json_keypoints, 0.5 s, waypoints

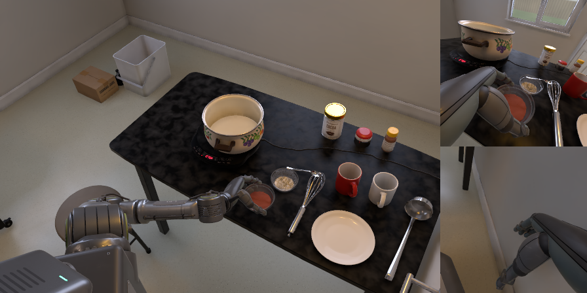R 345 -192 343, 0 0 -100, 100 0 0, 114, tips 18 -13 147, 25 124 148, 5 125 149, -15 125 145, -33 123 122. L 471 577 808, 70 -6 -71, -8 -100 0, 102, tips 17 3 148, 25 -118 148, 4 -115 149, -15 -110 145, -33 -111 128. Camera 293 -176 1911, 6 68 -73, 98 -17 -8
{"right": {"points": [345.4, -192.1, 463.1, 278.1, -192.3, 343.2, 412.3, -192.3, 342.9], "thumb": [17.7, -12.6, 147.0], "index": [25.1, 124.1, 148.4], "middle": [4.7, 124.6, 149.1], "ring": [-14.9, 125.1, 144.7], "little": [-33.4, 122.9, 122.4]}, "left": {"points": [387.2, 583.7, 893.3, 466.6, 516.4, 808.2, 476.3, 637.7, 808.2], "thumb": [17.4, 2.9, 148.2], "index": [25.2, -118.1, 148.3], "middle": [4.4, -115.2, 148.8], "ring": [-15.0, -110.2, 144.5], "little": [-32.7, -111.3, 128.1]}}

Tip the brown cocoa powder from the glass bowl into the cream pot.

{"right": {"points": [344.9, -192.5, 525.6, 277.7, -192.7, 405.7, 411.9, -192.6, 405.6]}, "left": {"points": [387.0, 583.8, 957.0, 466.6, 523.2, 871.7, 475.8, 630.1, 871.9], "thumb": [18.7, -29.3, 148.9], "index": [24.4, -96.8, 150.5], "middle": [4.7, -105.5, 148.8], "ring": [-15.0, -109.9, 144.5], "little": [-32.7, -111.3, 128.2]}}
